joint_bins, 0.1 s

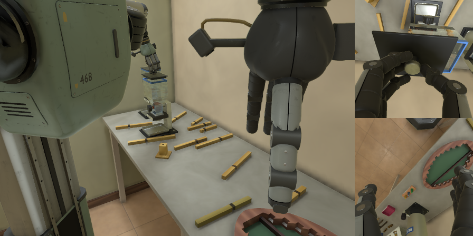R joints 143 33 -124 118 -69 37 78, 452 -173 1302, 0 0 -100, 0 100 0, 126, tips 0 -75 145, 23 74 147, 0 74 147, -23 74 147. L joints 69 137 -92 61 -70 29 -25, -92 834 1188, 19 15 -97, -70 71 -3, 23, tips 0 19 144, 23 -11 144, 0 -22 147, -23 -12 145. Torso joints 909. Base. Camera 419 -433 1441, -27 89 -38, 96 27 -4

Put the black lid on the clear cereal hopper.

128 128 128 128 128 128 128 255 128 128 128 128 128 128 128 128 128 128 128 128 123 114 117 102 130 147 118 18 128 128 128 128 128 128 128 128 128 128 128 128 128 128 128 128
